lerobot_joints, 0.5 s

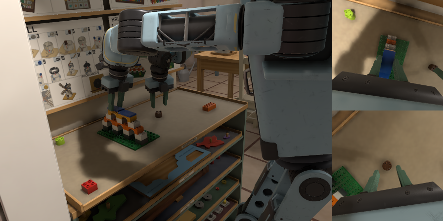R joints 82 46 -92 105 -118 82 -69, 447 -253 876, 12 -14 -98, -74 -67 1, 47. L joints 101 -6 -111 57 89 -63 40, 560 -67 932, 23 -5 -97, -44 -90 -6, 31. Torso joints 500. Base. Camera 106 815 1305, 26 -89 -38, -96 -26 -5
{"right_j1.pos": 81.7, "right_j2.pos": 46.3, "right_j3.pos": -92.3, "right_j4.pos": 105.3, "right_j5.pos": -117.8, "right_j6.pos": 81.6, "right_j7.pos": -69.0, "right_grip.pos": 42, "left_j1.pos": 100.7, "left_j2.pos": -6.4, "left_j3.pos": -111.5, "left_j4.pos": 56.9, "left_j5.pos": 89.3, "left_j6.pos": -63.2, "left_j7.pos": 39.9, "left_grip.pos": 28, "t1.pos": 500.4, "forward.pos": 0.0, "left.pos": 0.0, "turn_left.pos": 0.0}

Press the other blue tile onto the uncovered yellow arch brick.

{"right_j1.pos": 81.7, "right_j2.pos": 46.3, "right_j3.pos": -92.2, "right_j4.pos": 105.1, "right_j5.pos": -117.8, "right_j6.pos": 81.5, "right_j7.pos": -69.2, "right_grip.pos": 42, "left_j1.pos": 99.2, "left_j2.pos": -3.6, "left_j3.pos": -110.6, "left_j4.pos": 58.7, "left_j5.pos": 88.4, "left_j6.pos": -59.9, "left_j7.pos": 39.5, "left_grip.pos": 0, "t1.pos": 500.1, "forward.pos": 0.0, "left.pos": 0.1, "turn_left.pos": 0.0}
